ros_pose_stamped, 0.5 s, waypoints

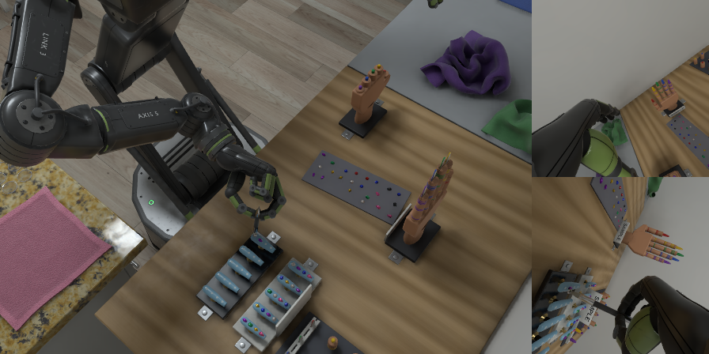R 502 -267 913, 63 -66 -41, 69 72 -10, 1, tips 18 39 107, 18 56 110, 4 55 115, -10 43 56, -22 42 51. L 522 95 1201, 0 0 -100, -100 0 0, 96, tips 15 12 123, 21 -106 124, 4 -106 125, -13 -107 122, -28 -104 102. Base. Camera 834 -586 1757, -38 40 -84, 77 64 -4
right_pose: {position: {x: 0.5021, y: -0.2668, z: 0.9133}, orientation: {x: 0.287, y: 0.788, z: -0.244, w: 0.487}}
right_gripper: {position: 0.0013}
right_thumb: {thumb_x: 0.0175, thumb_y: 0.0391, thumb_z: 0.1071}
right_index: {index_x: 0.0183, index_y: 0.0556, index_z: 0.1100}
right_middle: {middle_x: 0.0040, middle_y: 0.0552, middle_z: 0.1149}
right_ring: {ring_x: -0.0101, ring_y: 0.0426, ring_z: 0.0564}
right_little: {little_x: -0.0218, little_y: 0.0420, little_z: 0.0512}
left_pose: {position: {x: 0.5221, y: 0.0946, z: 1.2009}, orientation: {x: 0.708, y: -0.707, z: -0.001, w: 0.001}}
left_gripper: {position: 0.0960}
left_thumb: {thumb_x: 0.0151, thumb_y: 0.0120, thumb_z: 0.1231}
left_index: {index_x: 0.0211, index_y: -0.1057, index_z: 0.1242}
left_middle: {middle_x: 0.0040, middle_y: -0.1062, middle_z: 0.1253}
left_ring: {ring_x: -0.0125, ring_y: -0.1069, ring_z: 0.1215}
left_little: {little_x: -0.0281, little_y: -0.1044, little_z: 0.1022}
base: {forward: 0.0000, left: 0.0000, turn_left: 0.000}

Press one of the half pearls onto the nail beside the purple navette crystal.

right_pose: {position: {x: 0.5020, y: -0.2656, z: 0.9120}, orientation: {x: 0.287, y: 0.788, z: -0.244, w: 0.486}}
right_gripper: {position: 0.0005}
right_thumb: {thumb_x: 0.0197, thumb_y: 0.0557, thumb_z: 0.0936}
right_index: {index_x: 0.0238, index_y: 0.0342, index_z: 0.0925}
right_middle: {middle_x: 0.0046, middle_y: 0.0497, middle_z: 0.1117}
right_ring: {ring_x: -0.0102, ring_y: 0.0427, ring_z: 0.0561}
right_little: {little_x: -0.0214, little_y: 0.0421, little_z: 0.0513}
left_pose: {position: {x: 0.5220, y: 0.0947, z: 1.2010}, orientation: {x: 0.708, y: -0.707, z: -0.002, w: 0.001}}
base: {forward: -0.0001, left: 0.0001, turn_left: 0.000}
